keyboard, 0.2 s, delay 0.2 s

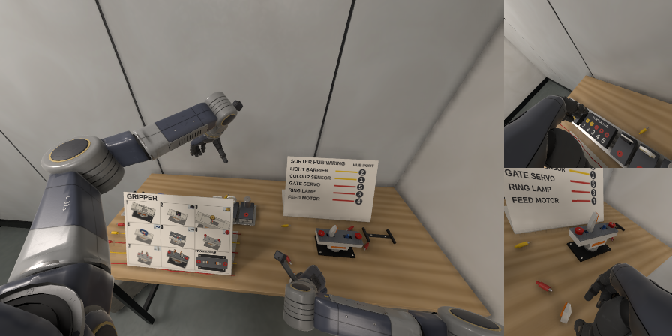R 161 666 261, -17 94 28, 87 1 49, 17, tips 14 24 124, 15 69 125, 6 43 74, -10 40 66, -21 39 60. L -144 371 563, 11 99 11, 83 -3 -56, 96, tips 15 12 123, 21 -106 124, 4 -106 125, -13 -107 122, -28 -104 102. Base. Camera 755, 0 61 79, 100 0 0

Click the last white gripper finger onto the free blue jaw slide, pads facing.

R> a3 f7 w7
